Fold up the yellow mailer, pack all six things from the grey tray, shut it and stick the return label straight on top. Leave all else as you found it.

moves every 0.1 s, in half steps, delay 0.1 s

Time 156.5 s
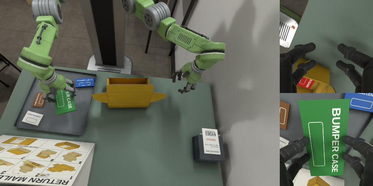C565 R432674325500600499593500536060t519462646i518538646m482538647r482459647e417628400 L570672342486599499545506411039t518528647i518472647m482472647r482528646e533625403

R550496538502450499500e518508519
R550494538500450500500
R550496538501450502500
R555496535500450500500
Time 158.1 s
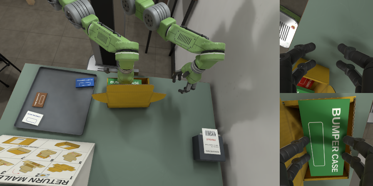C565 R504676339498600501497499600060t519462646i518538646m482538647r482459647e454625395 L570672342486599499545506411039t518528647i518472647m482472647r482528646e533626403

R504564495
R497554495498500497500
R496542498
R497530499
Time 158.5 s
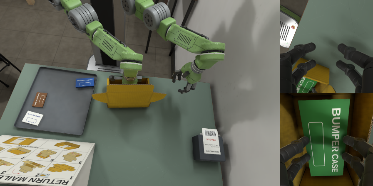C565 R506687338499600501495499600060t519462646i518538646m482538647r482459647e454629395 L570672342486599499545506411039t518528647i518472647m482472647r482528646e533626403

R497524502
R497512502
hold
hold
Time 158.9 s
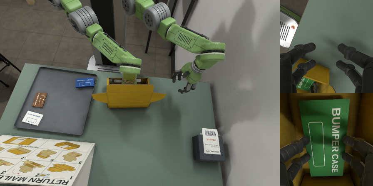C565 R506692338500600500496500600060t519462646i518538646m482538647r482459647e454632395 L570672342486599499545506411039t518528647i518472647m482472647r482528646e533626403

Rt500510499i500483497m500483497r500520497
R498502501t500503500i500493499m500492499r500510499
Rt500495500i500504500m500503500r500499500
R497502502t500492500i500507500m500507500r500495500
Rt500492500i500509500m500508500r500494500
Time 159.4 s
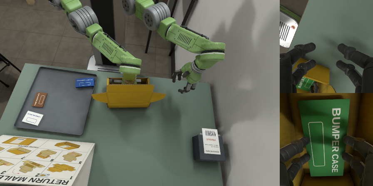C565 R506692338500600500496500600061t519461646i518539646m482539647r482459647e454632395 L570672342486599499545506411039t518528647i518472647m482472647r482528646e533626403

Ri500508500m500508500r500493500
Ri500503500m500504500r500494500
Ri500499500m500501500r500494500
R497490502t499500500i500499500m500499500r500498500
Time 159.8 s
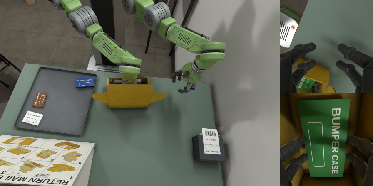C565 R506693338500600500496500600077t519454646i518547646m482547647r482454646e454632395 L570672342486599499545506411039t518528647i518472647m482472647r482528646e533626403

R497474502r500501500
R498452504r500502500
R498430508r500502500
R497436509
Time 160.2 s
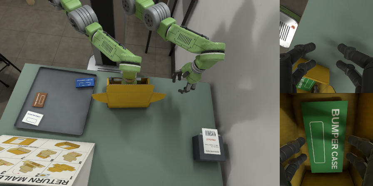C565 R505686338500600500496500600076t518454646i518546646m482546647r482453646e453628396 L570672342486599499545506411039t518528647i518472647m482472647r482528646e533626403

R497466507
hold
hold
R457480508500518500500t501502500i500497500m500497500r500503500e477510509
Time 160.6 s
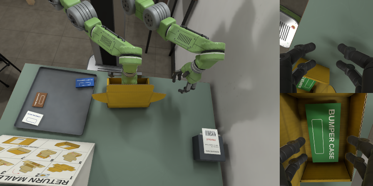C565 R505679339500600500496500600076t518454646i518546646m482546647r482453646e454626396 L570672342486599499545506411039t518528647i518472647m482472647r482528646e533626403

R412462514500536500500t501508500i500491500m500492500r500509500
R381466518500546500500t500512500i500488500m500488500r500512500
R370484518501550502500t500503500i500497500m500497500r500503500
R366492514501554502500t500504499i500493499m500493499r500507499
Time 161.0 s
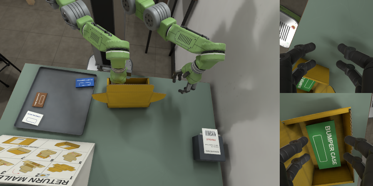C565 R491674340501600499517501599061t519462646i518539646m482539647r482461646e444629400 L570672342486599499545506411039t518528647i518472647m482472647r482528646e533625403

R369494510503554501500t500502500i500498500m500498500r500502500
R371496506503556501500t500504500i500495500m500495500r500505500
R374500499501558502500i500496500m500496500r500504500
R375502491502558503500t500508499i500487498m500487498r500513498e453506510
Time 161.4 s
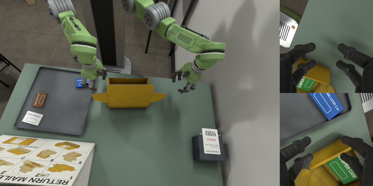C565 R463673342501600499554500584053t519466646i518534646m482535646r482465646e428631409 L570672342486599499545506411039t518528647i518472647m482472647r482528646e533625403

R377504482501558502500t500501500i500498500m500498500r500502500e460512498 Le501500497
R381504477501556502500i500503501m500502501r500498501e461508493
R384506475501556502500e463500489
R387506476501558502500e464496486
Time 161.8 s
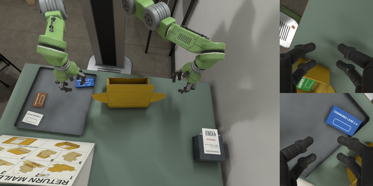C565 R435674337500600500586500551046t519468646i518531646m482530647r482470646e416632409 L570672342486599499545506411039t518528647i518472647m482472647r482528646e533625403

R385506477500558500500i500501500e464498483
R385508477498556501500r500499500e463498481
R387512476498554501500e464498479
R396528479499542503500
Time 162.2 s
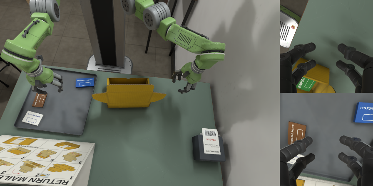C565 R414676332501600500599499516049t519468646i518532647m482531647r482469647e410632407 L570672342486599499545506411039t518528647i518472647m482472647r482528646e533625403

R410546481499530503500
R436552488498516501500
R459544494
R482524498
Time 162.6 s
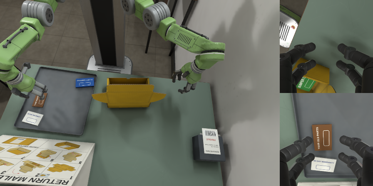C565 R395684327501600501600500491049t519468646i518532647m482531647r482468647e404635403 L570672342486599499545506411039t518528647i518472647m482472647r482528646e533625403

R496508501
hold
hold
R502518503
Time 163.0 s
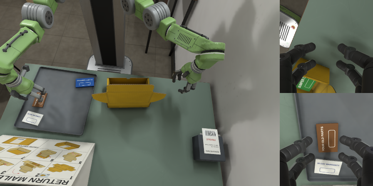C565 R392687327500600500600500491049t519468646i518532647m482531647r482468647e403637402 L570672342486599499545506411039t518528647i518472647m482472647r482528646e533625403

R502536503497498499500
R502540503
R502530503
R501524502
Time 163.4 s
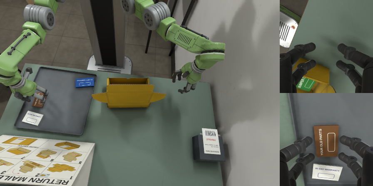C565 R393693327500600499600500492049t519468646i518532647m482531647r482468647e403640404 L570672342486599499545506411039t518528647i518472647m482472647r482528646e533625403

R499520503
R499512503
R499504503
hold
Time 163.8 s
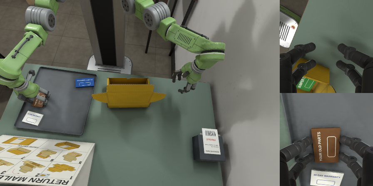C565 R393698327500600499600500492049t519467646i518532647m482532647r482468647e403642404 L570672342486599499545506411039t518528647i518472647m482472647r482528646e533625403

hold
Rt500504501i500495500
Rt500499501
Rt499500500i500499500m500499500r500501500
Rt500506498i500493498m500491498r500509498
Rt500508498i500492498m500490498
Ri500492498
hold
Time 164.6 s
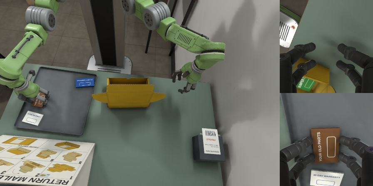C565 R393697327500600499600500492042t518471646i518528646m482528646r482471646e403642404 L570672342486599499545506411039t518528647i518472647m482472647r482528646e533625403

Rt500505500i500492499m500493499r500508499
Rt500504500i500492499m500491499r500509499
Rt500504499i500491498m500490498r500511498
R498504504t500505499i500489498m500489497r500512497
R497502502t500506498i500488497m500488496r500514496
R497500502t500507498i500487497m500486496r500515496
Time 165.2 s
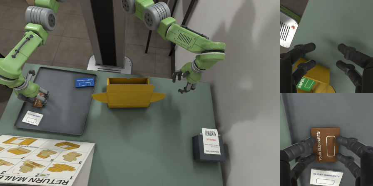C565 R394697327500600499600500492034t518475645i518525646m482525646r482472646e403642404 L570672342486599499545506411039t518528647i518472647m482472647r482528646e533625403

R498496504t500508498i500486496m500485496r500516496
R498494504t500509498i500484495m500484495r500518495
R498488501t500510497i500483494m500483494r500519494
R498482501
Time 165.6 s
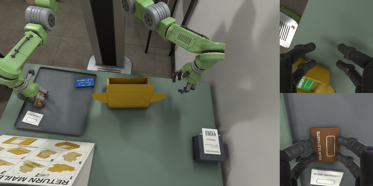C565 R393696327500600499600500492034t518475646i518525646m482525646r482472646e403641404 L570672342486599499545506411039t518528647i518472647m482472647r482528646e533625403

R499476503
R499476503i500483495
R499478503
R498482501
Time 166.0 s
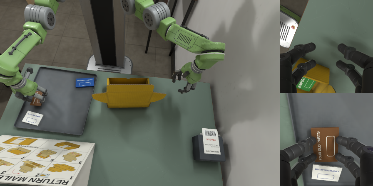C565 R393692327500600499600500492034t518475646i518525646m482525646r482472646e403639404 L570672342486599499545506411039t518528647i518472647m482472647r482528646e533625403

R498488501
hold
hold
hold
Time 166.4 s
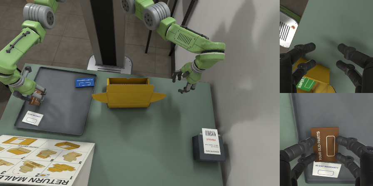C565 R393690327500600499600500492034t518475646i518525646m482525646r482472646e403638404 L570672342486599499545506411039t518528647i518472647m482472647r482528646e533625403

R513480505
R531462510499498498500
R552444516
R568438519502496499500
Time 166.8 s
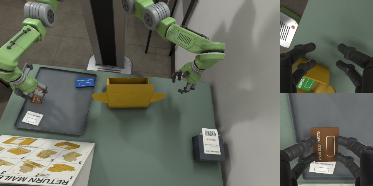C565 R398685328501600498600499493034t518475646i518525646m482525646r482472646e405636405 L570672342486599499545506411039t518528647i518472647m482472647r482528646e533625403

R589448524503496501500e531474510
R607468529503496501500e538492513
R617484529502496499500e540506512 Le501498497
R620492530502494499500e540504509
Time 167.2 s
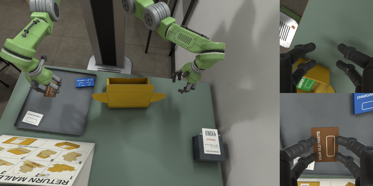C565 R421675334500600499600500496034t518475646i518525646m482525646r482472646e413633409 L570672342486599499545506411039t518528647i518472647m482472647r482528646e533625403

R620494530502494499500e539496507
R621494529502496499500e541492503
R620496527502496499500 Le502506496
R621496522502496499500
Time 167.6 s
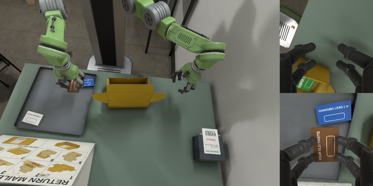C565 R444674339499600499600501499034t518475646i518525646m482525646r482472646e419632411 L570672342486599499545506411039t518528647i518472647m482472647r482528646e533625403

R621498514502496499500
R623498506501496497500
R623500499
R621500493499498498500
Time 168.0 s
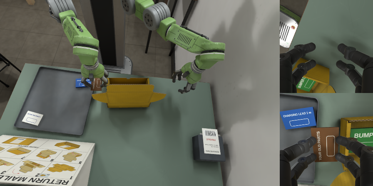C565 R470674342499600500600501502034t518475646i518525646m482525646r482472646e430629407 L570672342486599499545506411039t518528647i518472647m482472647r482528646e533625403

R621502490
R619502489499498498500
R604510490
R585522490498498497500
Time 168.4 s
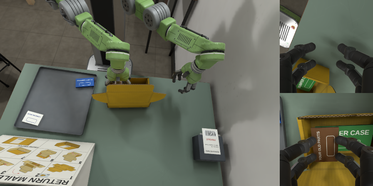C565 R496675340498600501600502503034t518475646i518525646m482525646r482472646e446623399 L570672342486599499545506411039t518528647i518472647m482472647r482528646e533626403

R552544491
R520558491
R503554493
R498542497
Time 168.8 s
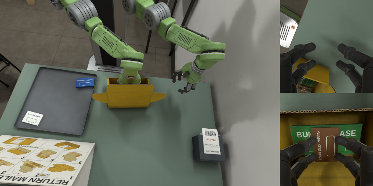C565 R506685338499600501600501504034t518475646i518525646m482525646r482472646e454623395 L570672342486599499545506411039t518528647i518472647m482472647r482528646e533625403

R497532499
R497524502
R498512501
R497504502
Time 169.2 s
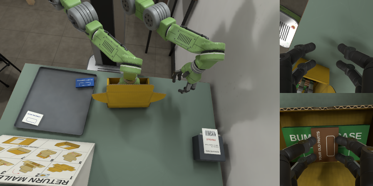C565 R506691337500600500600500504034t518475646i518525646m482525646r482472646e454626395 L570672342486599499545506411039t518528647i518472647m482472647r482528646e533625403

hold
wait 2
R497504502t500505498i500490497m500490497r500513497
Rt500496500i500503500m500502500r500501500
Rt500489501i500511501m500511501r500492501
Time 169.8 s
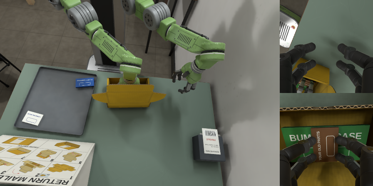C565 R506691337500600500600500504034t518475646i518525646m482525646r482472646e454627395 L570672342486599499545506411039t518528647i518472647m482472647r482528646e533625403

Rt500488501i500513501m500513501r500490501
Ri500512501m500512501r500489501
Rt500498500i500505500m500504500r500491500
Ri500501500
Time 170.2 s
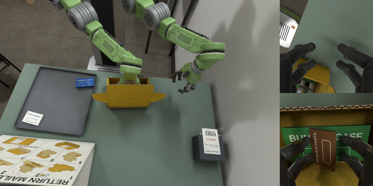C565 R506692337499600500600501504057t518463646i518536647m482536647r482464647e454627395 L570672342486599499545506411039t518528647i518472647m482472647r482528646e533625403

R498494504r500501500
R498482504e502500499 Le502498499
R498464504
R497444507
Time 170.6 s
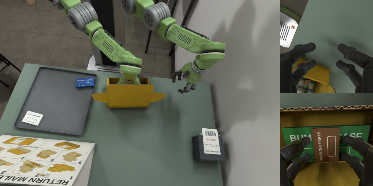C565 R506690337500600500600500504058t518463646i518538647m482537647r482462647e454627395 L570672342486599499545506411039t518528647i518472647m482472647r482528646e533625403

R490430510500496500500r500501500
R453436513500482500500
R414452515500466500500
R385472516501456502500
